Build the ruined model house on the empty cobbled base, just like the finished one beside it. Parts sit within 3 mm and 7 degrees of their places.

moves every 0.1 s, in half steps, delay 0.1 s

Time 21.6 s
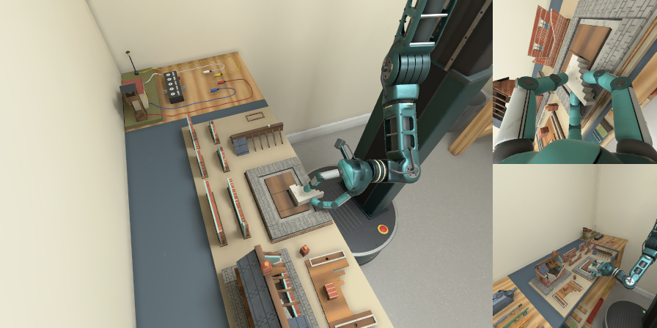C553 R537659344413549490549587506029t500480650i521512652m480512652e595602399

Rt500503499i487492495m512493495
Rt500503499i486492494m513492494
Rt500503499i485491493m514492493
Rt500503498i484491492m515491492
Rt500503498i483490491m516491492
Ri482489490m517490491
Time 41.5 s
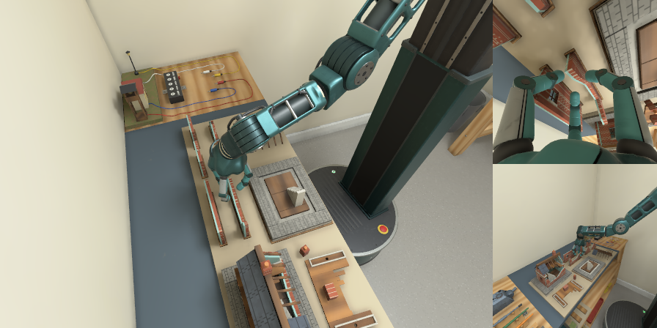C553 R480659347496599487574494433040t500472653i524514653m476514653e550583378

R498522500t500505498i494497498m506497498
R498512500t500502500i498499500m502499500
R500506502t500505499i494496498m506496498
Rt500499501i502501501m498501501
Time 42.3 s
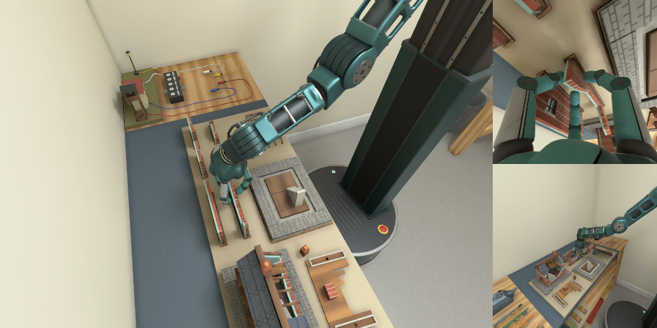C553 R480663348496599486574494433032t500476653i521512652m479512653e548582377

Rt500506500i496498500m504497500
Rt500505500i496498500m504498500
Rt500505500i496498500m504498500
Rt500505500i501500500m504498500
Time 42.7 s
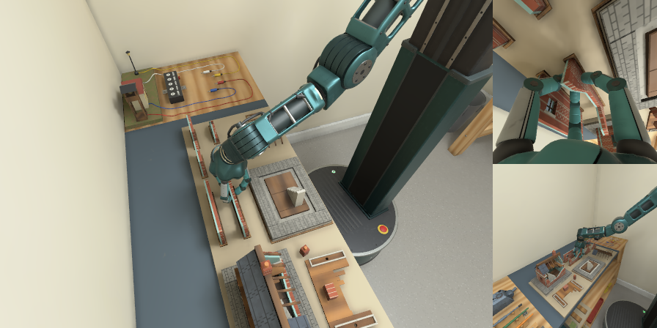C553 R480663348496599486574494433020t500483653i517510652m484509652e548582377

Rt500505500m504498500
Rt500500499m504497500
Rt500498500m504497500
Rm505497500
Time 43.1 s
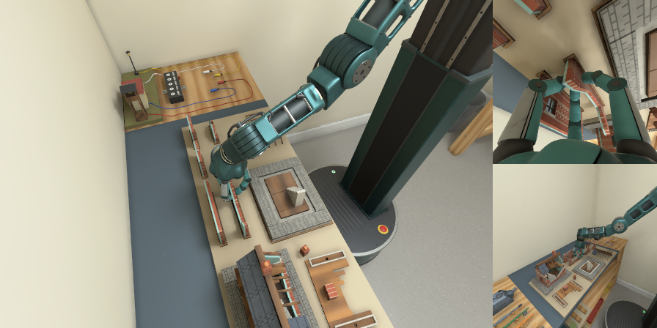C553 R480663348496599486574494433016t500486652i519511653m488507653e548582377

Rm505497500
Rm505497500
Rt500501500m504498499
Rt500510496i487492494m512493492
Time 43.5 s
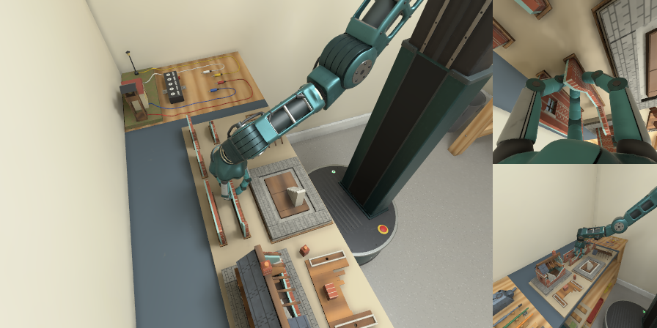C553 R480663348496599486574494433015t500485653i519511653m492504654e548582377

Rt500519490i476486486m522487482
Rt500523485i468482477m529483473
Rt500518488i469482478m527484475
hold
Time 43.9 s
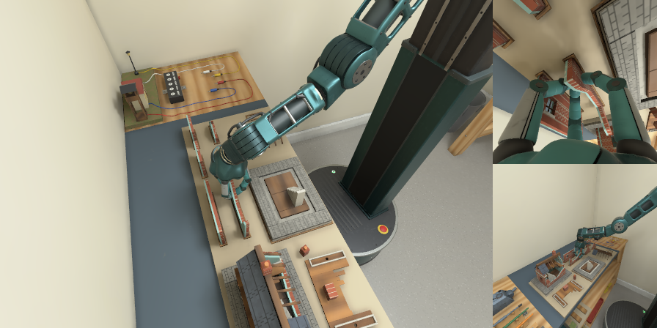C553 R481663348496599487574494433005t500493649i517510652m495503651e548582377

Ri470483479m527485476
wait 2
R498492500
R500484500
R500474500
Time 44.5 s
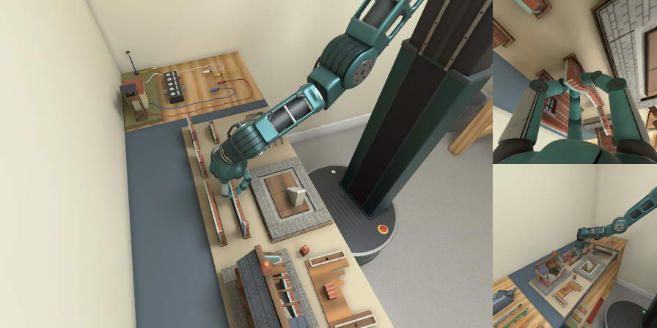C553 R480662348496599487574494433005t500493649i517510652m495503651e548582377

R500468500
R500468500
R502476500
R502486500
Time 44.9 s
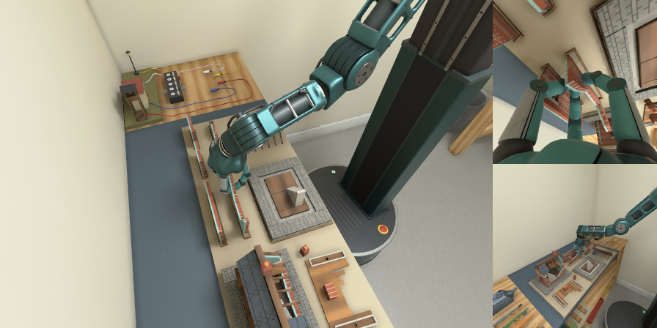C553 R480656348495599486574494433005t500493649i517510652m495503651e550584378

hold
hold
hold
R506496501498500502500
R515492503
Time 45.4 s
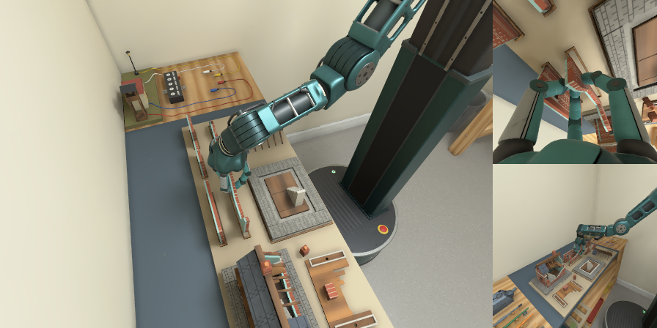C553 R480655348496599487574494433005t500493649i517510652m495503651e551584378

R530484508497500505500
R546472513495500507500
R563462519496500509500
R574454521495498507500
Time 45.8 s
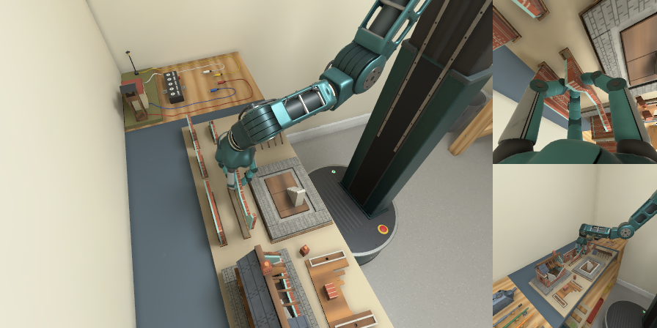C553 R486652349492598485574496433005t500493649i517510652m495503651e559590383

R582448522495496503500
R584446521494496501500
R587450523495494497500
R588458522496494493500
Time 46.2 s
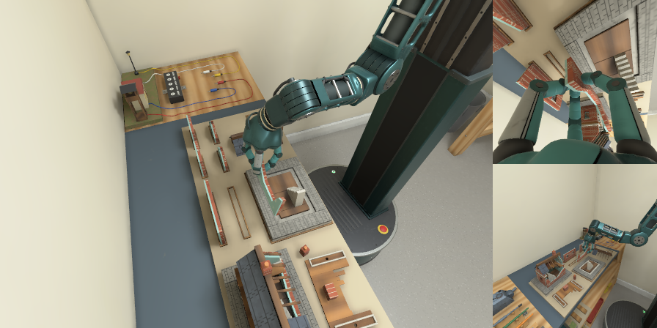C553 R503641354488597481575496434005t500493649i517510652m495503651e575598392

R583474525498494488500
R575490525499494486500
R558512523501496487500
R543532518506498489500
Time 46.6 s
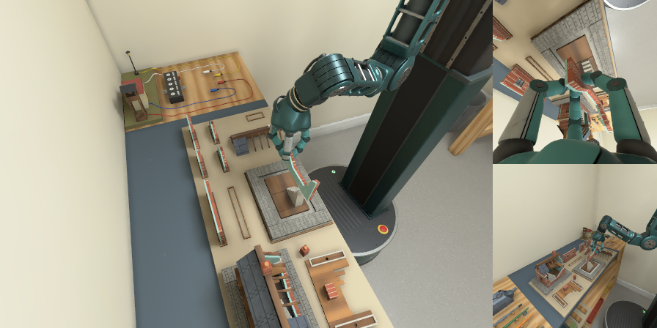C553 R520635359495598479578490438005t500493649i517510652m495503651e585601399

R525554513508502490500
R512568508508506490500
R503570504507508492500
R496558501505508495500
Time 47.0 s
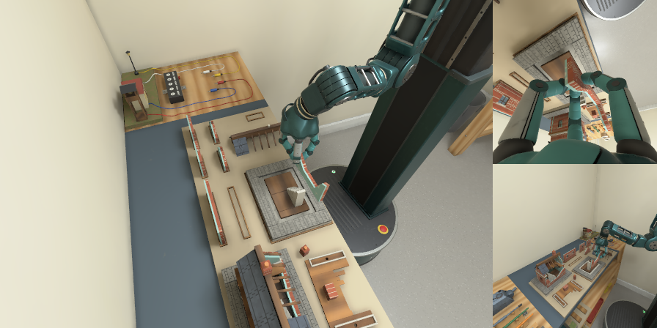C553 R527646362502599484576488436005t500493649i517510652m495503651e588602401

R496540499
R496524499502502500500
R498512498
R500502500
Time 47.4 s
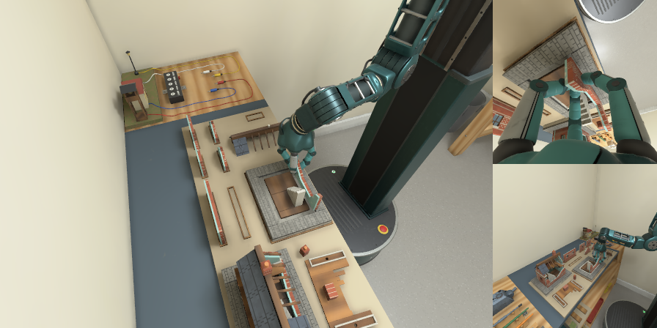C553 R526655362504599486573488433005t500493649i517510652m495503651e587602401

hold
hold
R500500500500502500500
R500502500
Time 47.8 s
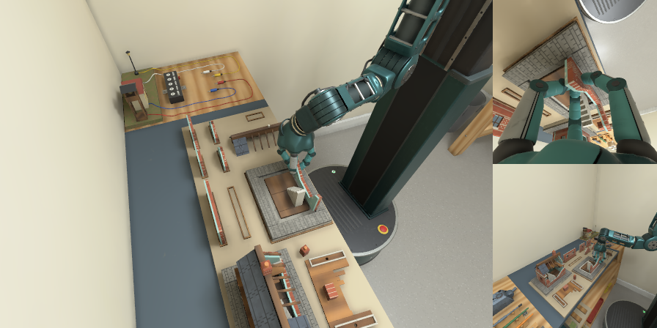C553 R526656362504599487573488433005t500493649i517510652m495503651e587601400

R500506500
R500510500498500500500
R502510498
R501506496
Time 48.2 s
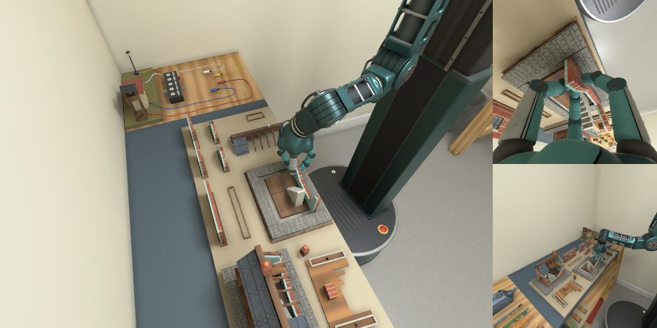C553 R526657362503599486573488432005t500493649i517510652m495503651e588602401

R501506496
R500508500498500500500
R498512502494500499500
R499512504491500498500
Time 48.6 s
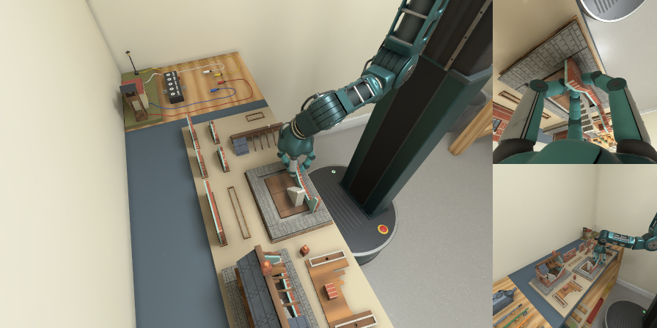C553 R526659362503599485573487433005t500493649i517510652m495503651e588602401

hold
hold
R500500500
hold
Rt500516490m526485477
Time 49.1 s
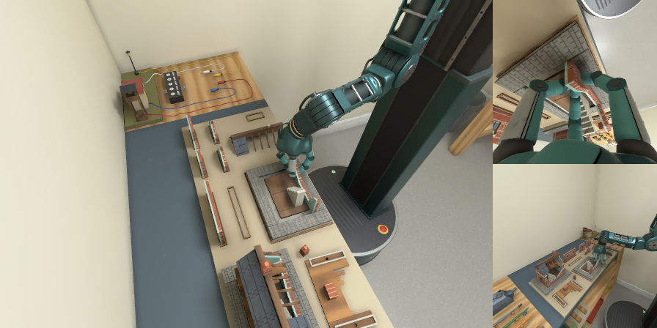C553 R526660362504598482573485433005t500493649i517510652m495503651e588602402

Rt500508494i478487486m517490485
Rt500492501i493496496m498501497
Rt500482503i505503500m483510501
Rt500481504i506504501m481511502
Rt500485503i507504501m481511503
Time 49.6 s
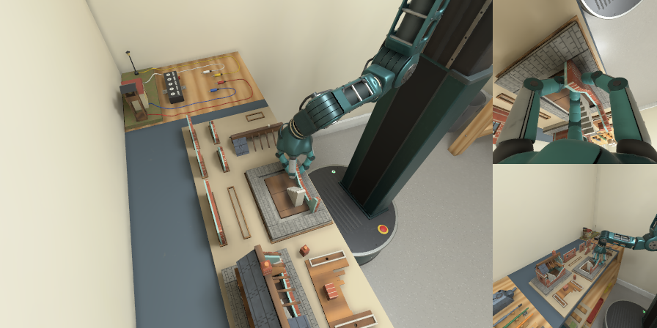C553 R526660362504598482573485433019t500482650i519511651m488507650e588602402

Rt500494501m491505501
Rt500499500i501501500m498501500
Rt500501500
Rm502499500
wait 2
R500492500
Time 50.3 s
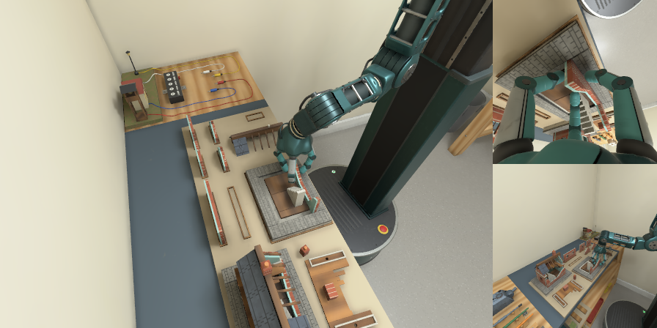C553 R526660362504598482573485433038t500473652i524514652m477513652e588602402

R500480500t500498500i501501500m499501500
R500460500
R498446502
R485442507501500504500
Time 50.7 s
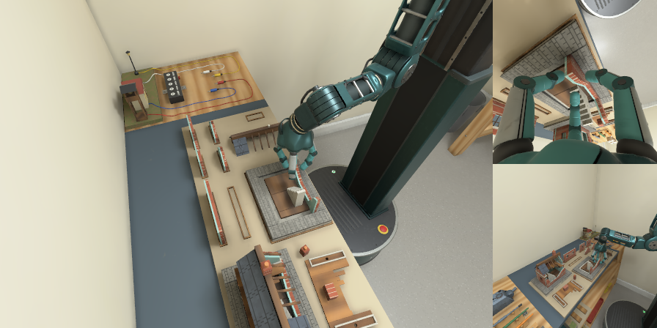C553 R526654362504598482573485433040t500472652i524514652m476514652e588602402

R469446517504502509500
R445450528506502517500
R424454538506502521500
R413460545507502525500
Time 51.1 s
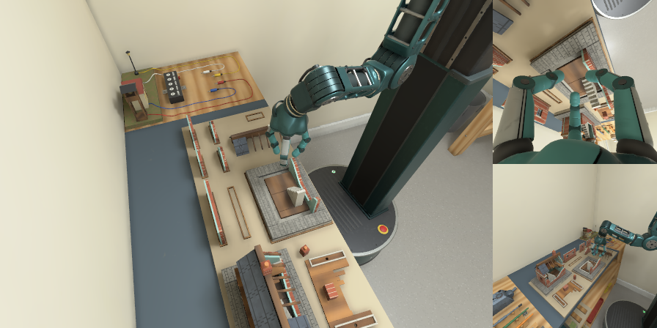C553 R518643366495599485573493432040t500471652i525514652m476514652e586601400

R410466550507502525500
R406470550507502525500
R405474553507502523500
R405476553508502517500
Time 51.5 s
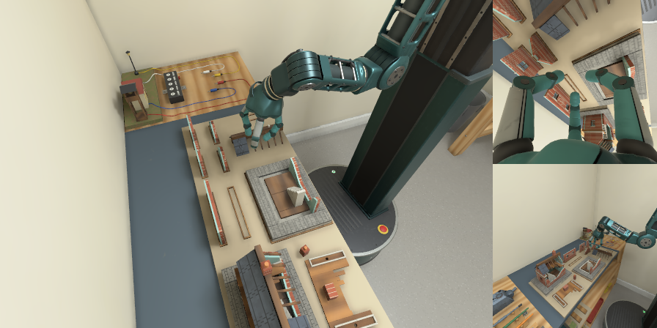C553 R498636377478597490572509431040t500471652i525514652m476514652e580601399

R407478552509500512500
R405478553509500506500
R405476553508500500500
R402470551509502494500
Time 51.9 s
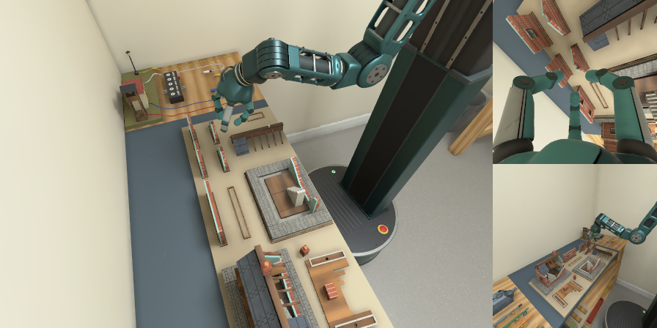C553 R477631388472596495571518432040t500471652i525514652m476514652e569598398

R404468549511502492500
R404470547512500489500
R409476546511500485500
R423488541509500486500
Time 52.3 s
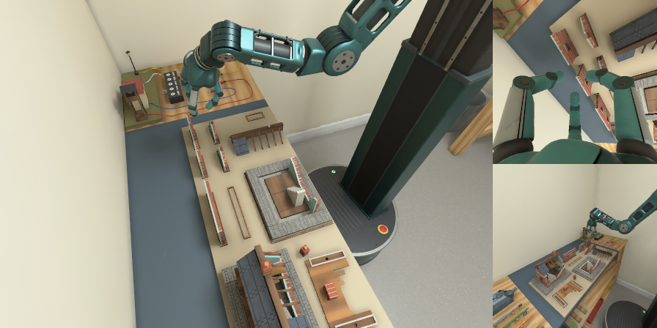C553 R457625399479598503572517433040t500471652i525514652m476514652e548588397

R438500536510502488500
R458508523507502492500
R476508513505500495500
R493508506
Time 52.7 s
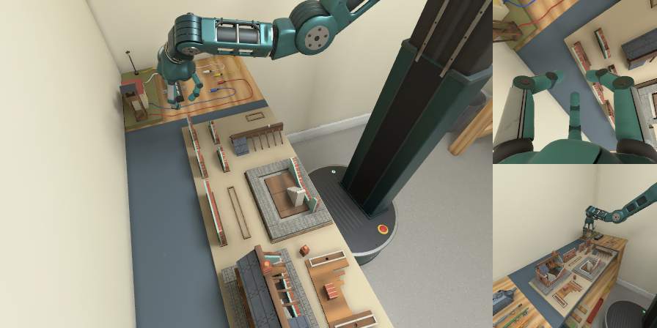C553 R445625406488599508573515433040t500471652i525514652m476514652e531573398

hold
hold
hold
hold
R500510500e500510500
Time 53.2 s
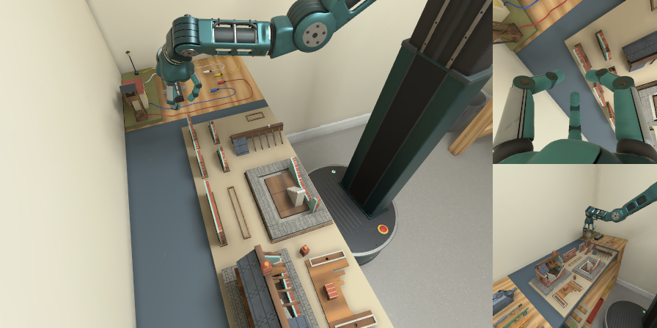C553 R445626406488599509573515433040t500471652i525514652m476514652e530572398

R500526500e500526500
R500542500e500540500
R500552500e500544500
R500552500e500542500
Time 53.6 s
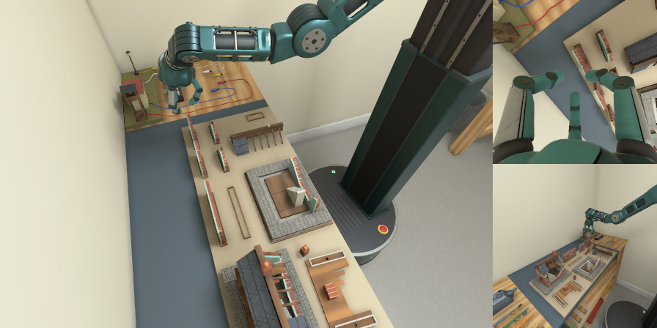C553 R445631406488599509573515433040t500471652i525514652m476514652e530576398

R500544500e500540500
R500538500e500540500
R500536500e500540500
R500528500e500540500
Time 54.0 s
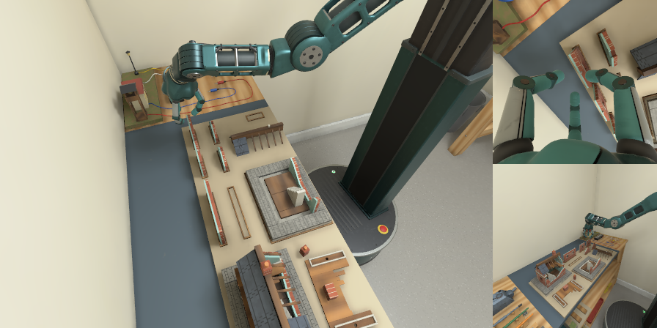C553 R445641406488599509573515433040t500471652i525514652m476514652e530585398

Re500526500
hold
hold
hold
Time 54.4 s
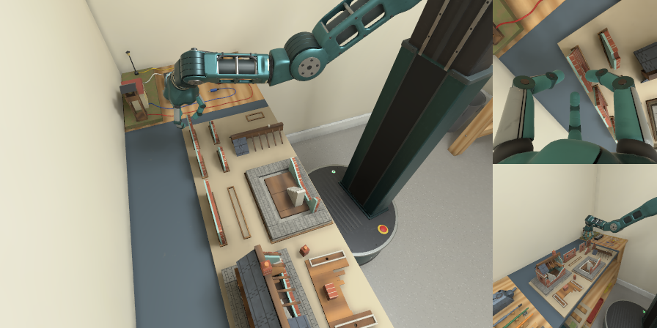C553 R445644406488599509573515433040t500471652i525514652m476514652e530591398

hold
R500514500
R500528498
R500536500
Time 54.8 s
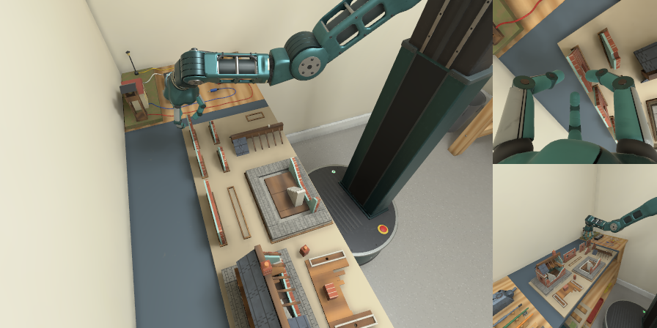C553 R445645406488599509573515433040t500471652i525514652m476514652e530590398

R500534500t500502500i498499500m502499500
R500526500t500503499i496497499m504498499
R500516500t500511496i486492494m514492494
Rt500502499i497498499m502499499
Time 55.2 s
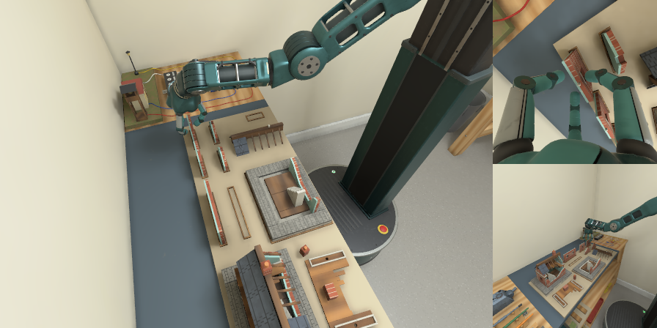C553 R445652406488599509573515433037t500473652i523513652m477513652e529590398

Rt500508498i490494496m510494496
Rt500495503i507504504m493504504
Rt500500502i501501503m499501503
Rt500500502i505503503m494503503
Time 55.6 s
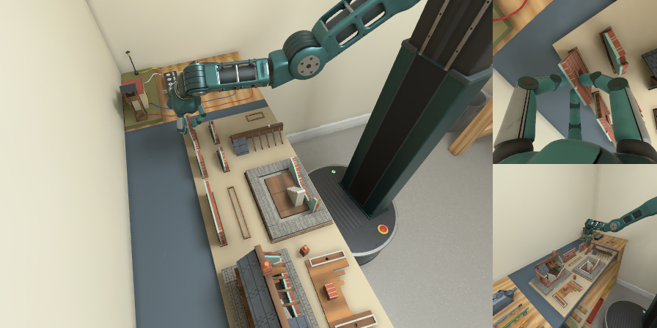C553 R445653406488599509573515433021t500480650i516509650m484509649e529590398

Rt500504501
Rt500505500
Rt500505500
Rt500505500
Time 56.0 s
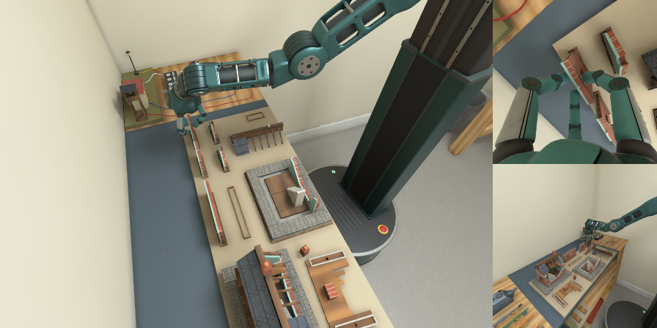C553 R445653406488599509573515433028t500480653i520512653m479512652e529590398

Rt500505500
Rt500505500
Rt500505500
Rt500505500
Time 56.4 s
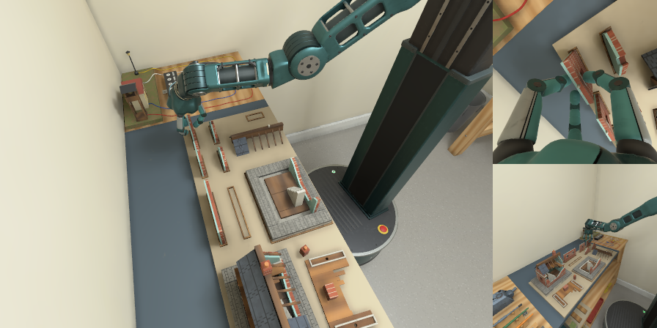C553 R445653406488599509573515433025t500487653i521512653m479512653e529590398

Rt500505500
Rt500505500
Rt500504498i494496498m506497498
Rt500513492i481489490m518489491
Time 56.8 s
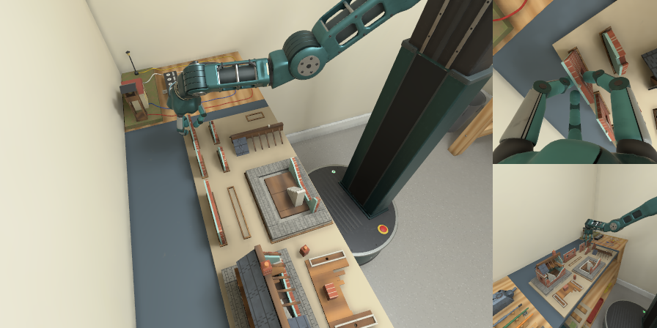C553 R445653406488599509573515433021t500492653i521512653m479512653e529590398

Rt500520486i471483482m528484483
Rt500522485i469482479m526485482
Rm518490487
hold
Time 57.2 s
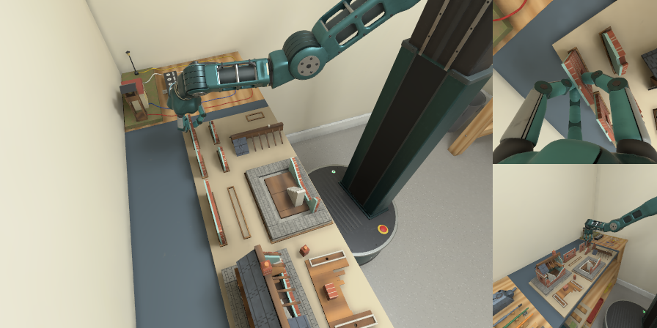C553 R445653406488599509573515433005t500496650i518510651m493504646e529590398

Rm516491488
hold
hold
R500492498
R500484498
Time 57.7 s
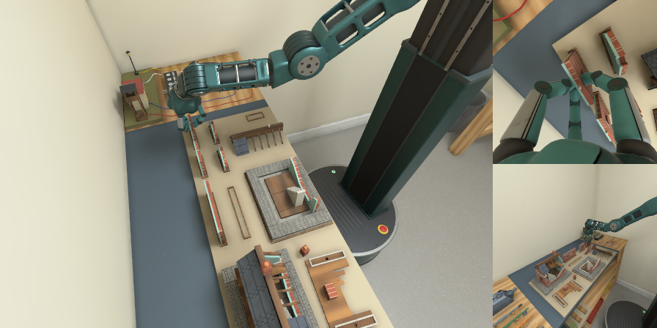C553 R445653406488599509573515433005t500496650i517510651m493504646e529590398

R500474500
R500468500
R500470500
R500476500
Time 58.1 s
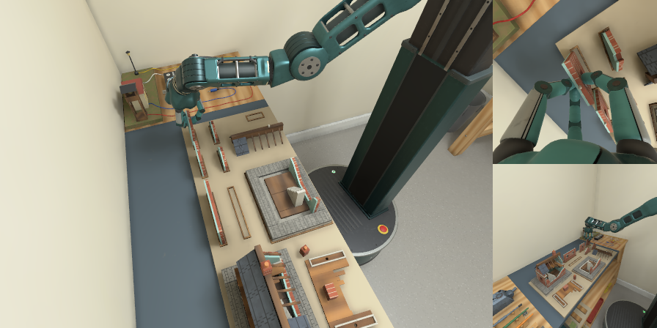C553 R445647406488599509573515433005t500496650i517510651m493504646e530590398

R500486500
hold
hold
R504496497498504502500
R505492493495512505500
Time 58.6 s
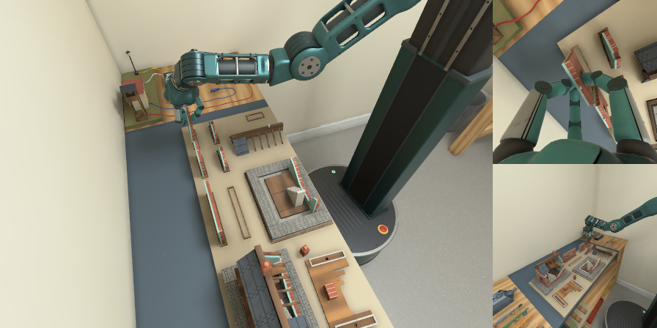C553 R445645406488599509573515433005t500496650i517510651m493504646e530590398

R505490487492522510500
R506490482488532513500
R503492477483544518500
R496492472479554519500
